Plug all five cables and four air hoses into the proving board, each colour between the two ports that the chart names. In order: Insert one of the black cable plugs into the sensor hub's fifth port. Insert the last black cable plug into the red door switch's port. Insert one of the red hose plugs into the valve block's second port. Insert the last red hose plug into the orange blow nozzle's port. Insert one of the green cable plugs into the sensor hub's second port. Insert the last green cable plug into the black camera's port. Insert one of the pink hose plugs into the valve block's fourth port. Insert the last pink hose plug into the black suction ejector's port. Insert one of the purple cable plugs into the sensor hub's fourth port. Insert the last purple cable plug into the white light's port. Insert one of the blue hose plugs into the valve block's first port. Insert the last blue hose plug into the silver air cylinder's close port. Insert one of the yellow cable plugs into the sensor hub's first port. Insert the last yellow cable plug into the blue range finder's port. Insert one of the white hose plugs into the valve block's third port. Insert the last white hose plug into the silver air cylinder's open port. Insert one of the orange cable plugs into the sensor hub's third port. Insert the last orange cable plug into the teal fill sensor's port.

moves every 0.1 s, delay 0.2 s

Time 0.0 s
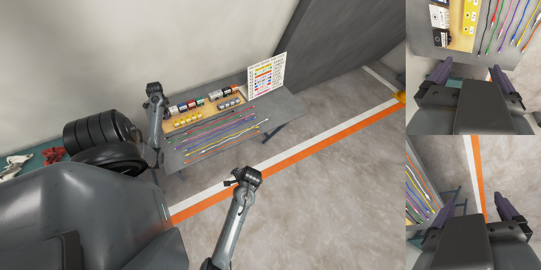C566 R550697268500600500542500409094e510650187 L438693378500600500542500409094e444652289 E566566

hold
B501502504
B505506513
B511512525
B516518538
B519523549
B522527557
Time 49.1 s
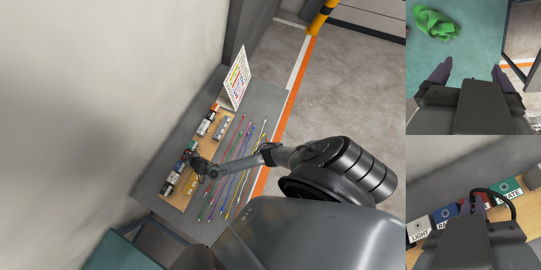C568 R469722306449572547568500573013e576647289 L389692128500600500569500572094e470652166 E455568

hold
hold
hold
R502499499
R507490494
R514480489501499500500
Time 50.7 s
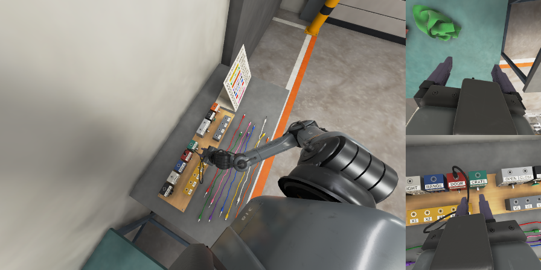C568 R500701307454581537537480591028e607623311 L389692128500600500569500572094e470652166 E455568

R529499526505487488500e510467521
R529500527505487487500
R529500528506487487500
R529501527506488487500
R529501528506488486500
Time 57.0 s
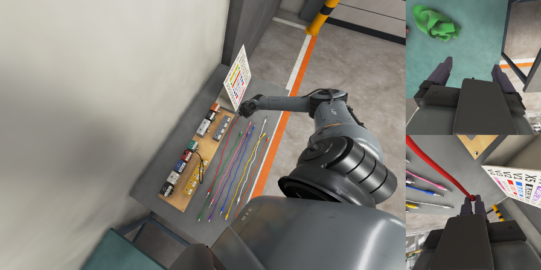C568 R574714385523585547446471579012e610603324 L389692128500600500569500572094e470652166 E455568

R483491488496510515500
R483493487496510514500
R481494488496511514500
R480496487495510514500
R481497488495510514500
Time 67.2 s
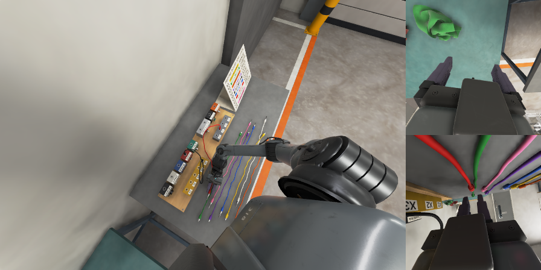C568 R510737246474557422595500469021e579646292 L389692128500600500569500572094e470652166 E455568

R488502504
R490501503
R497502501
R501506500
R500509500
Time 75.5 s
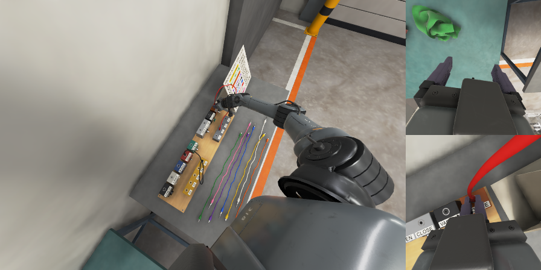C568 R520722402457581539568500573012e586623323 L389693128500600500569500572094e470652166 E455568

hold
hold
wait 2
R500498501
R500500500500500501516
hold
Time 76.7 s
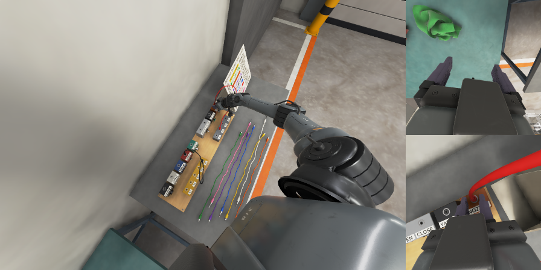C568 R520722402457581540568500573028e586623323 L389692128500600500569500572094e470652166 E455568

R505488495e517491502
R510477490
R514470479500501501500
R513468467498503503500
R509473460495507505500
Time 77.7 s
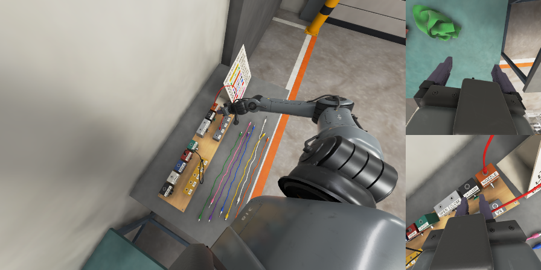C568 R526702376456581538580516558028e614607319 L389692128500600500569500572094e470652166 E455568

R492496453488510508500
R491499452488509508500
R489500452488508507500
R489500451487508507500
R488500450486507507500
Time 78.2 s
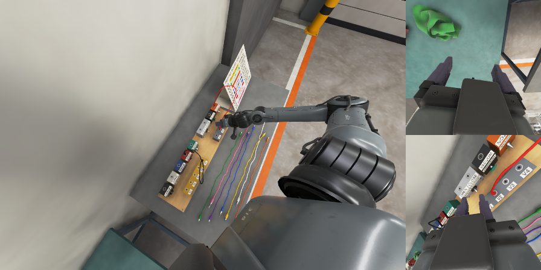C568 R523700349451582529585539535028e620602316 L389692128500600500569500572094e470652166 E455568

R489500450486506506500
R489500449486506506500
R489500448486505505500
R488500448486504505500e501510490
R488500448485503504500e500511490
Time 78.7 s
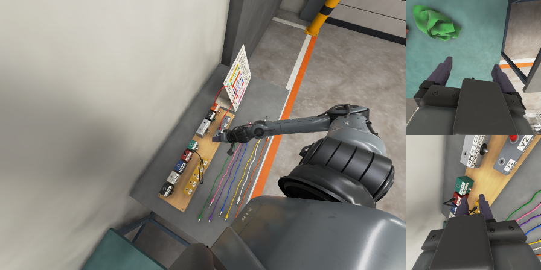C568 R517700321444582514583555511028e623606310 L389692128500600500569500572094e470652166 E455568

R489499449485502503500
R489500448484502502500
R489500448484502502500
R489499447484501501500
R490500448484500500500
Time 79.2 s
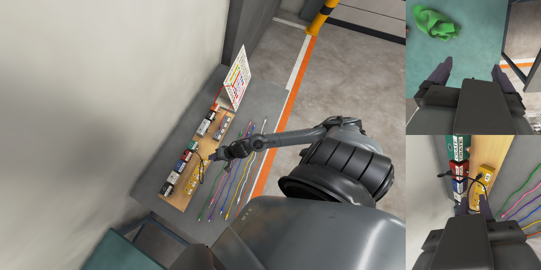C568 R510700288439579491579559487028e623615301 L389692128500600500569500572094e470652166 E455568

R490500448484500499500
R490500448484500498500
R490501448484499497500
R491503450484499496500
R491506451483499495500
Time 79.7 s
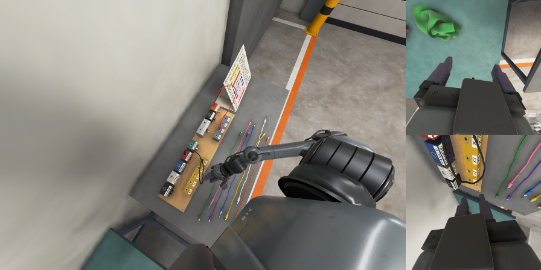C568 R505700259442575468581550470028e618626291 L389692128500600500569500572094e470652166 E455568

R491510452483499495500e479522487
R492513454484498494500
R493518457484498492500
R493524461484499492500
R495529467485498491500
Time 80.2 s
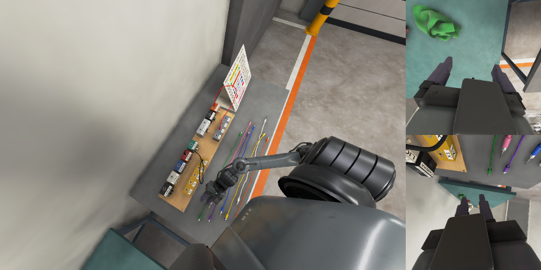C568 R501705235450568446586531460028e609636285 L389692128500600500569500572094e470652166 E455568

R497533474486498490500
R496536482488499491500
R498537488490499493500
R499529493494499495500
R500519498
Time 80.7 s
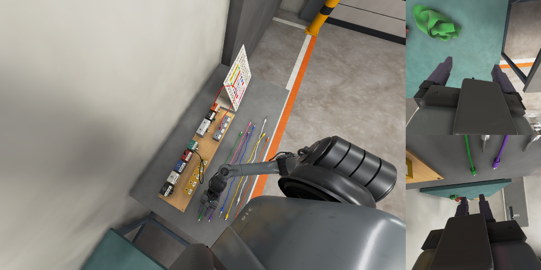C568 R499723220462559428590504457028e592646277 L389692128500600500569500572094e470652166 E455568

R500509500
hold
R500500500
hold
R500501499
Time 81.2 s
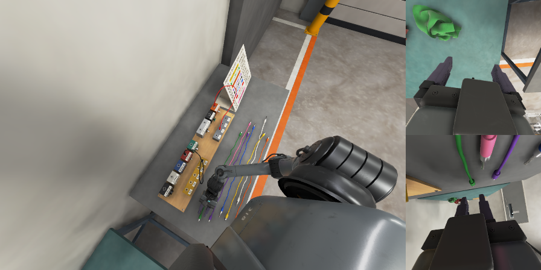C568 R498730218465557426590500457028e584649276 L389692128500600500569500572094e470652166 E455568

R496508492500499500500
R492516484
R491521481500499500500
R494522485500498500500
R496518492
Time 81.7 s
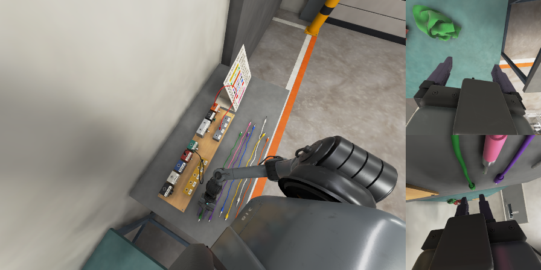C568 R496735213466557425591500458028e580650273 L389692128500600500569500572094e470652166 E455568

R498512497
R500506500
hold
R501501500501500500472
hold
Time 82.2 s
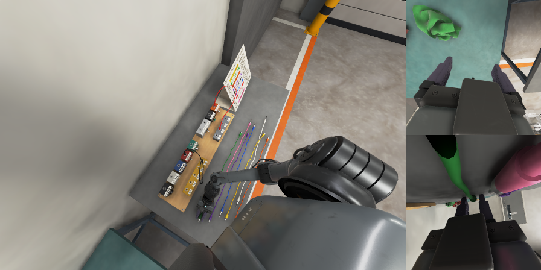C568 R495742210467557425591500460028e572652270 L389692128500600500569500572094e470652166 E455568

hold
hold
hold
hold
hold
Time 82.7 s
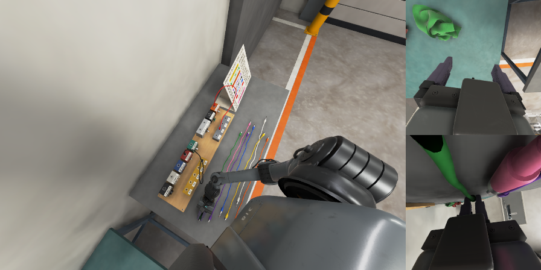C568 R495742210467557425592500460013e572652270 L389692128500600500569500572094e470652166 E455568

hold
R498489501501500501500
R498477502502499503500e517497507
R500473502505495506500
R500474503508491510500
R499478503509490512500
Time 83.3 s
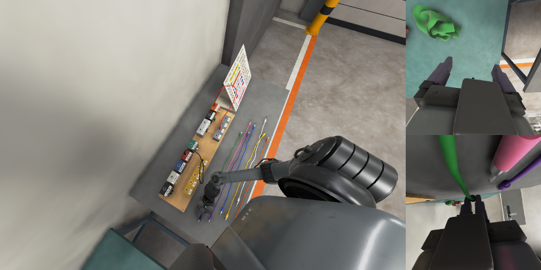C568 R495737210466558426592503461013e576651272 L389692128500600500569500572094e470652166 E455568

R499483504510491512500
R499485505511491512500
R498486506511491511500
R498487508511491511500
R497487509512492511500
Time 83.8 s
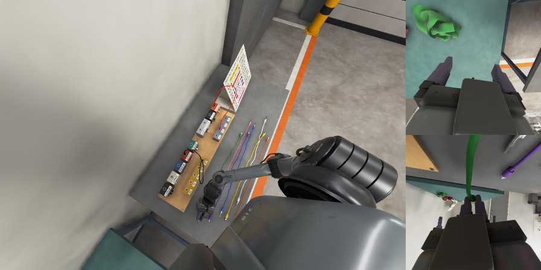C568 R494725213466564431594529480013e584649277 L389692128500600500569500572094e470652166 E455568

R497488510513492510500
R497488510513492510500
R496489513513492510500
R497491514513492509500
R496492515514493509500
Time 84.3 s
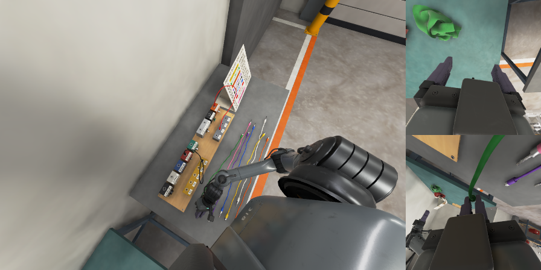C568 R493718218462571441587550504013e588646283 L389692128500600500569500572094e470652166 E455568

R495493516515493509500e503496512
R495495516515493508500e501496513
R495496518515493507500
R495497518515492507500
R495498518515492507500
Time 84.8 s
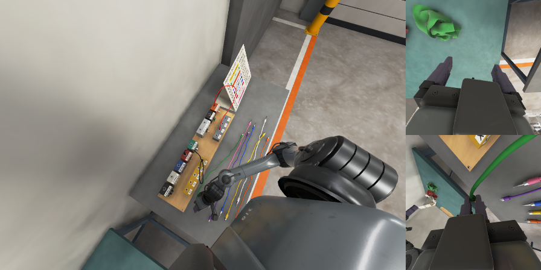C568 R491709222456579458574559533013e591639284 L389687124500600500570500571094e470647161 E455568

R495499518515493506500
R495500518516493506500
R495500518516493505500
R496500518516493504500
R495501518516492504500
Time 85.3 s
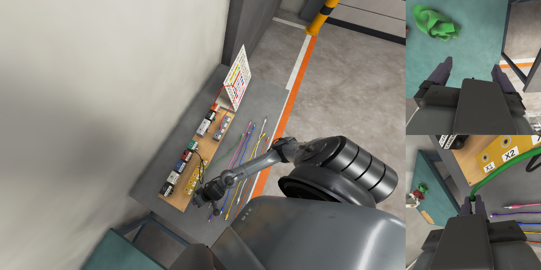C568 R487713237451583473560554559013e589642294 L389692128500600500569500572094e470652166 E455568

R495501518516492504500
R496501518516492503500
R496502518516491503500
R495503518516491502500
R496503517516491502500
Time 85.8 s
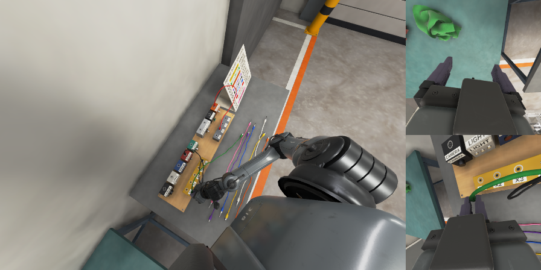C568 R485713247448585491546537581013e587641298 L389692128500600500569500572094e470652166 E455568

R495504517516491501500e485499509
R495506518516491500500e484499509
R494512520514492500500e486499507
R496519520511493500500
R497519513506496500500
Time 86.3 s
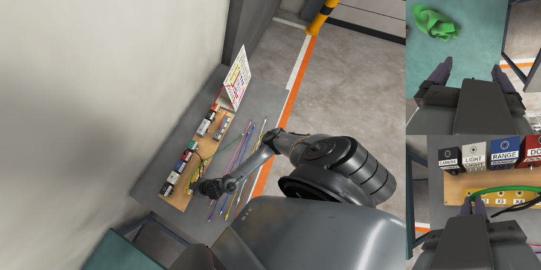C568 R482716257445583507529510595013e579641303 L389692128500600500569500572094e470652166 E455568

R499515504502499500500
R500508500
hold
hold
hold
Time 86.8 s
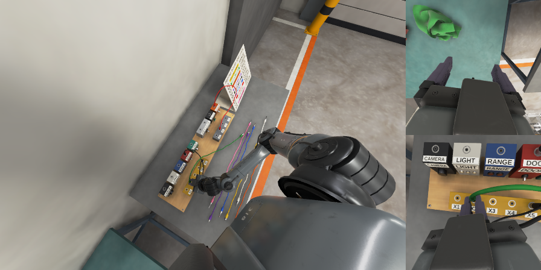C568 R480724262444582513522500597013e576641303 L389692128500600500569500572094e470652166 E455568

R500506500
R500512500
R500511499
R500507499
R501506500
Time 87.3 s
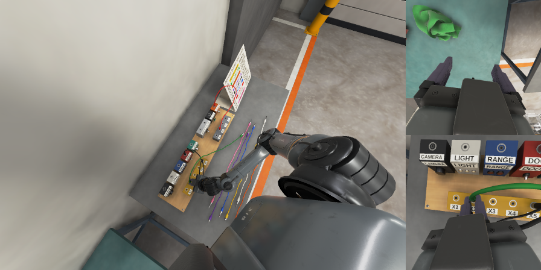C568 R480727262444582513522500597013e576642302 L389692128500600500569500572094e470652166 E455568

R501506501
hold
hold
hold
R502505501500499498500
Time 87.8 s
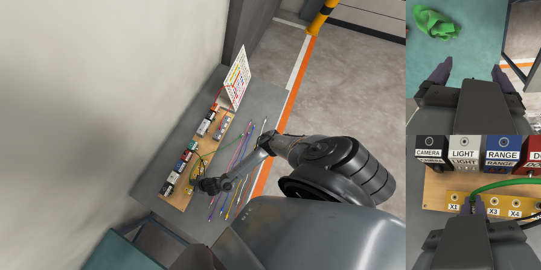C568 R481729262444582513522500597013e575642301 L389692128500600500569500572094e470652166 E455568

R503508500
R503510500501500498500
R504511500
R504509501
R503507501
R501503501500500498500
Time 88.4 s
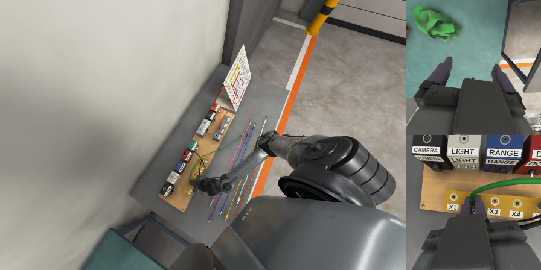C568 R481731262444582513522500598013e575643300 L389692128500600500569500572094e470652166 E455568

R499499501500500500500
R499498501
hold
hold
R499499501
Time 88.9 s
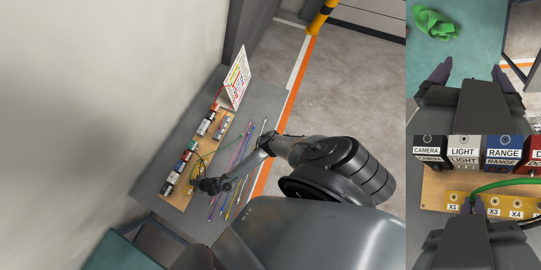C568 R481731262444582513522500598013e575643300 L389692128500600500569500572094e470652166 E455568

R500500501500500500515
hold
hold
hold
hold
hold
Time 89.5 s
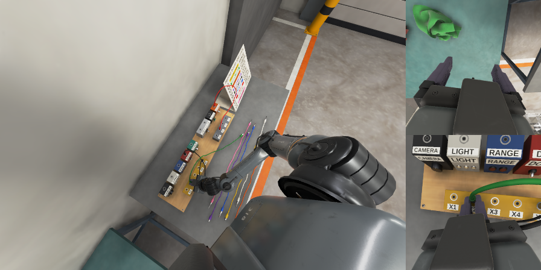C568 R481731262444582512522500598019e575643300 L389692128500600500569500572094e470652166 E455568

R501499499
R507489498e504496506
R515478497e511492512
R524469499499498499500
R530465500497495497500
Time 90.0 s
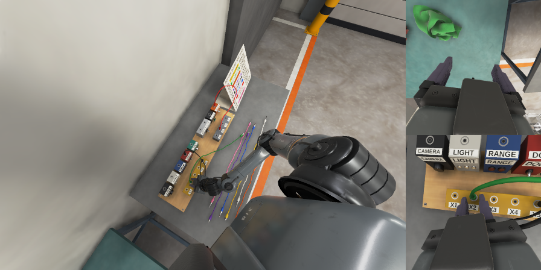C568 R484726262444582512522500598028e578641303 L389692128500600500569500572094e470652166 E455568

R531468502495491494500
R528474505494488492500
R527479509494486491500e518467530
R527482512494485490500
R528485517495484489500
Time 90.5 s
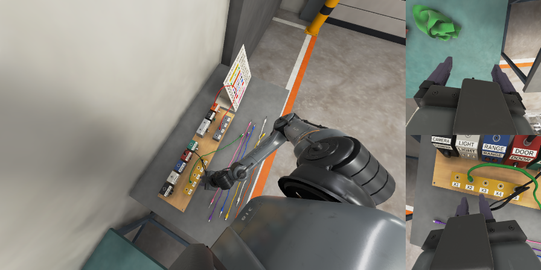C568 R500709264453588496504507600028e591626318 L389692128500600500569500572094e470652166 E455568

R530488520496484489500
R530490524497484489500
R530492527498484488500
R530494530500485488500
R530496533502486488500
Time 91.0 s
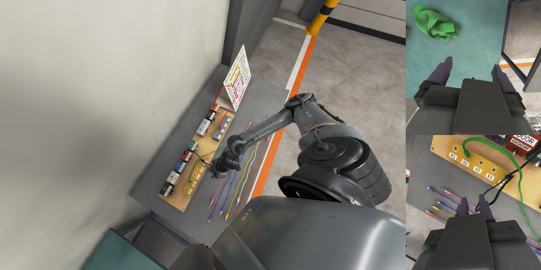C568 R516702276475595480476514596028e594611329 L389692128500600500569500572094e470652166 E455568

R530498535503486487500
R528499537504486487500
R528500539505486488500e492489509
R528500540507487488500
R528501541509489487500
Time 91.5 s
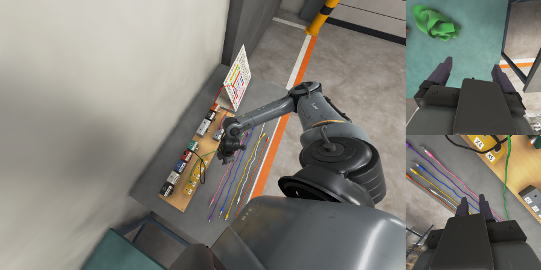C568 R530701293499598482457516589028e593605333 L389692128500600500569500572094e470652166 E455568

R528502540510491487500e489493507
R527503540511492487500e484490510
R527505540511492487500e479489511
R525508538512494486500e476494510
R525509536513496486500e473498508
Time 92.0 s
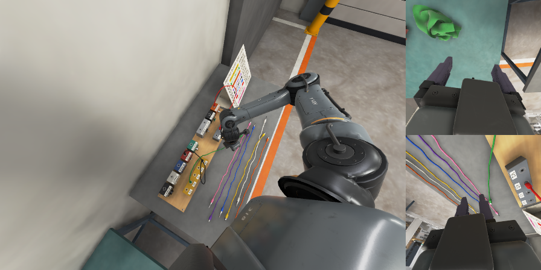C568 R546702318526596505443512581028e586598339 L389692128500600500569500572094e470652166 E455568

R523512533513497487500e469502505
R522515531514498487500e464506503
R519519527514499486500e456511500
R517522524514500486500e452518495
R515523520513501486500e455526487
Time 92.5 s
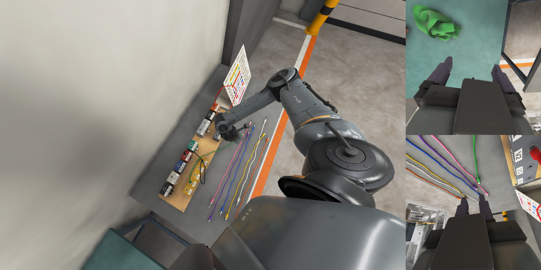C568 R559710336549582529441506581028e567600341 L389692128500600500569500572094e470652166 E455568

R513526515513502486500
R510530510512503488500
R508532505510503490500
R505526502506502494500
R502519500
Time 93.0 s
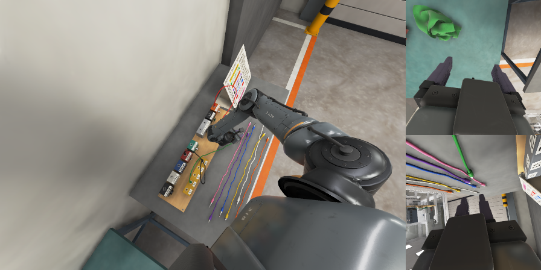C568 R566725345568559543445501584028e547619328 L389692128500600500569500572094e470652166 E455568

R501510500501500500500
hold
hold
hold
R508505505500497500493
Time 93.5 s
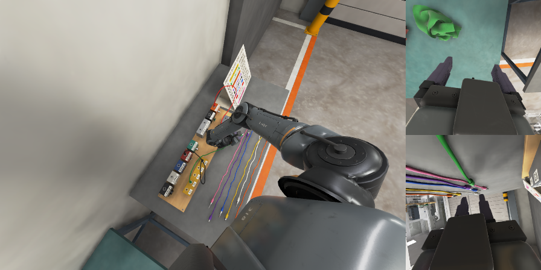C568 R566730345569557544446500584028e544624323 L389692128500600500569500572094e470652166 E455568

R515511510500493500500
R516516511500492500500
R512517509500492500500e511509495
R507515505e510509494
R503510503e505507494
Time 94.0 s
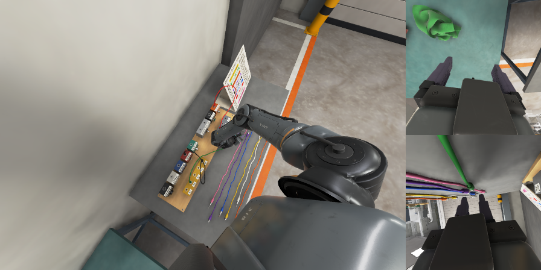C568 R572736349565557551438500578021e547625322 L389692128500600500569500572094e470652166 E455568

R496505505e501503497
R493502507e500501499
R495501506e500500499
R499503502e499501498
R500507500e498504494
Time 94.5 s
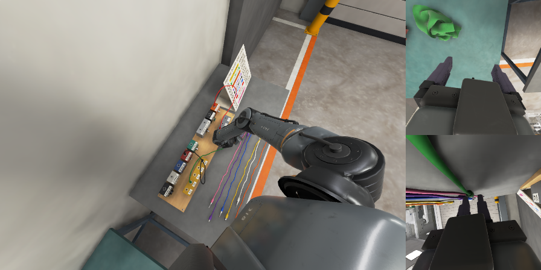C568 R574734346564557552437500578021e551624314 L389687124500600500570500571094e470647161 E455568

R499510500
R498508501500500501479
hold
R500501500
hold
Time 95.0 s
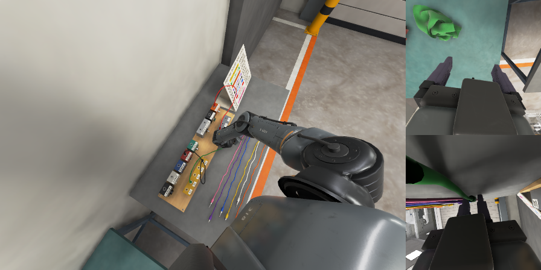C568 R571742352563557552436500577021e548631317 L389692128500600500569500572094e470652166 E455568

hold
hold
hold
hold
hold
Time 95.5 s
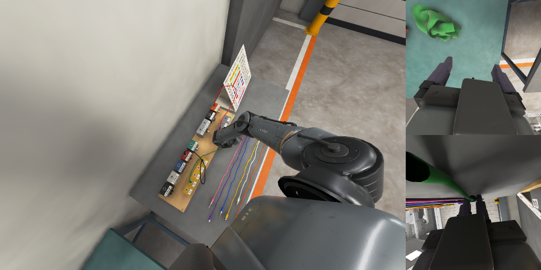C568 R571742352563557552436500577014e548631317 L389692128500600500569500572094e470652166 E455568

hold
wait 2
R500488500
R500475500498499501500
R500465501494498503500
R498459499491497506500
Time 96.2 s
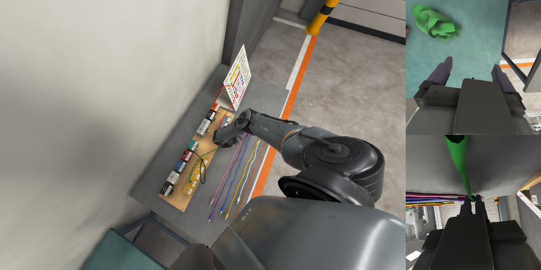C568 R571738352562558552436500577013e549629319 L389692128500600500569500572094e470652166 E455568

R494457496489497508500
R491457492487497509500
R486457488486497509500
R482458485485498509500
R476462480485499509500
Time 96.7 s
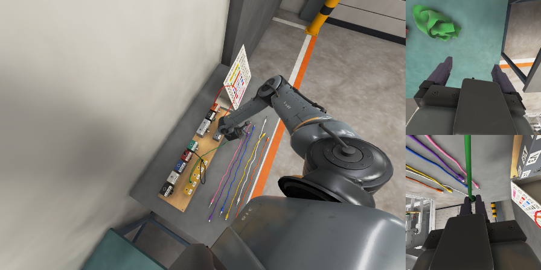C568 R567716349550575542431506572013e567605339 L389692128500600500569500572094e470652166 E455568

R471466476486500509500
R466472472486501509500e507481504
R462479469486502509500e495484505
R459485467487503509500e485485506
R458491465487504508500e483492505
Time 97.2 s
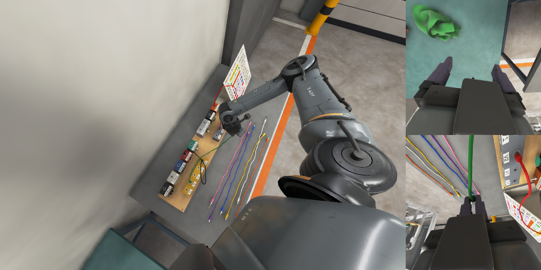C568 R550696334534592518429513569013e579587344 L389692128500600500569500572094e470652166 E455568

R457496465488504508500e483502502
R456499464489505509500e483505501
R455500464489506509500
R456500465490507508500
R456500465491508508500
